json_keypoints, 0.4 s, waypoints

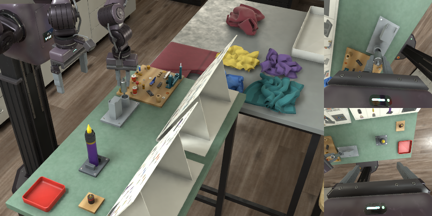R 442 -289 328, 0 0 -100, 0 -100 0, 110. L 436 2 123, -1 0 -100, -94 -35 0, 23. Base. Camera 1134 -1083 1047, -34 69 -63, 90 44 0
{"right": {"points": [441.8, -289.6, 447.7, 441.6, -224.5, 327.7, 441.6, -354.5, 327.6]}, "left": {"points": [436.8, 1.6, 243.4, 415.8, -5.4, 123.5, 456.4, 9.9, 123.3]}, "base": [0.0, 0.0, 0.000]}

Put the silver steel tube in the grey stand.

{"right": {"points": [441.9, -289.4, 447.6, 441.7, -224.4, 327.6, 441.7, -354.4, 327.6]}, "left": {"points": [436.7, 1.8, 233.5, 420.4, -3.6, 113.5, 452.0, 8.3, 113.4]}, "base": [0.0, 0.1, 0.000]}
